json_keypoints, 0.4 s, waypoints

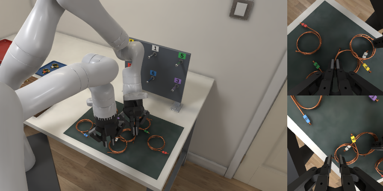R 366 204 50, 2 -3 -100, 100 -5 2, 18. L 487 232 28, -12 -42 -90, -97 26 1, 3. Camera 205 -308 687, 39 68 -62, 88 -47 5
{"right": {"points": [363.6, 207.5, 170.2, 347.4, 205.5, 49.8, 385.5, 203.5, 50.7]}, "left": {"points": [501.7, 283.0, 136.1, 475.7, 235.6, 28.3, 498.3, 229.4, 28.1]}}

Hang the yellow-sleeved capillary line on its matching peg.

{"right": {"points": [370.9, 216.5, 168.9, 352.1, 218.6, 48.9, 388.5, 207.0, 49.0]}, "left": {"points": [501.7, 283.0, 136.1, 477.4, 235.1, 28.3, 496.7, 229.8, 28.2]}}
